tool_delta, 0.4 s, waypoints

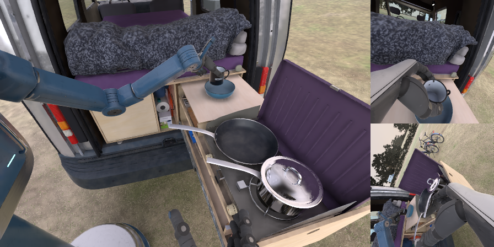R 42 393 129, -15 5 99, 90 42 12, 136, tips 21 -16 175, 30 148 177, 6 149 178, -18 150 173, -40 147 146. L 155 425 876, 72 66 22, 30 -1 -95, 72, tips 21 -19 177, 34 -111 178, 9 -113 178, -15 -61 79, -31 -59 72. Camera 1565, -3 68 74, 100 4 0

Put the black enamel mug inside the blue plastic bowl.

R500500500500500500500 L510495517500501501485t502477497i499512498m500512498r500500500l501500501
